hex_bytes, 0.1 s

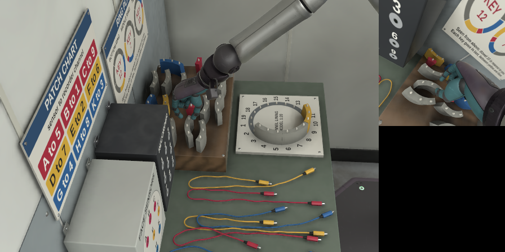R -78 986 1019, -4 100 0, -99 -4 17, 11, tips 15 29 124, 15 66 125, 7 43 74, -10 40 66, -22 39 59. Base. Camera 1064, -5 71 70, 100 7 0

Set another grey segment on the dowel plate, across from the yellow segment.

7FF7FF862800800800ED37FF7F3800800800800800800800800800800800800800800800800
